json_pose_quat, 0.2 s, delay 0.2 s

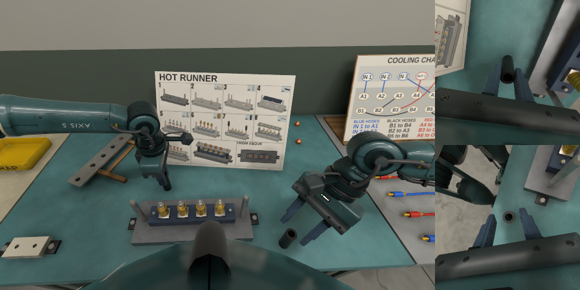R 253 -176 99, -23 40 -88, 86 51 0, 43. L 422 144 60, 0 0 -100, -100 -1 0, 24. Base. Camera 110 -3 504, 70 -2 -71, -3 -100 0
{"right": {"position": [0.253, -0.176, 0.099], "rotation": [0.208, -0.481, -0.843, -0.121], "gripper": 0.043}, "left": {"position": [0.422, 0.144, 0.060], "rotation": [0.000, -0.710, 0.704, 0.000], "gripper": 0.024}, "base": [0.000, 0.000, 0.000]}

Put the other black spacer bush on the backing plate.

{"left": {"position": [0.421, 0.144, 0.099], "gripper": 0.000}}
